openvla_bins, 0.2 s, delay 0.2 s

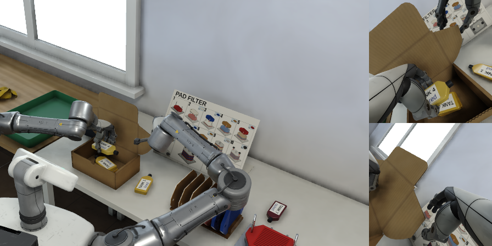R -106 48 1732, -6 43 90, 5 -90 43, 50, tips 13 18 134, 25 84 136, 6 84 135, -11 85 131. L -324 96 1755, -7 85 53, -54 41 -74, 47, tips 13 -18 134, 25 -81 135, 7 -82 135, -11 -82 131. Base. Camera 1152, 8 -85 -53

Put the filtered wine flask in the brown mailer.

128 128 128 128 128 128 121 128 128 128 128 128 128 128 128 128 128 128 128 127 144 139 128 128 128 78 128 137 130 128 122 129 128 126 129 128 127 129 128 128 128
